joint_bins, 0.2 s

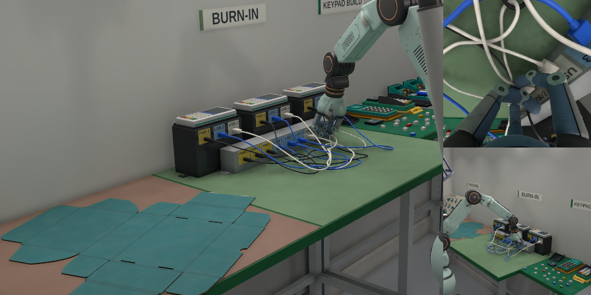R joints 21 20 96 9 38 -26, 520 -192 827, 23 -7 -97, 97 0 23, 13, tips 0 28 101, 8 -1 128, -8 -1 128. Torso joints 110. Base. Camera -580 1333 1338, 69 -67 -27, -70 -71 -6

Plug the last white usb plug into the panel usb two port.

130 131 124 138 129 121 1 128 128 128 128 128 128 128 128 128 128 128 128 128
